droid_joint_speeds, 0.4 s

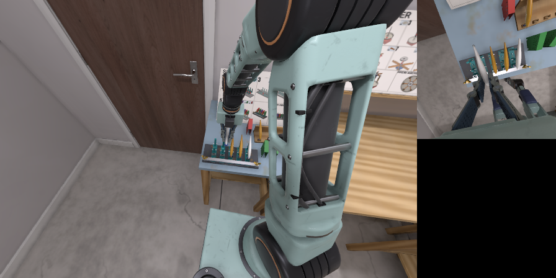R joints -32 24 -12 118 7 38 12, 421 147 169, 1 -1 -100, 5 -100 1, 13. Torso joints 435. Base. Camera -9 149 741, 58 11 -81, 19 -98 0

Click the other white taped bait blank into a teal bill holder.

[-0.02, 0.32, 0.04, 0.04, 0.17, -0.34, -0.07, 1.00, -0.003, 0.000, 0.000, 0.000]
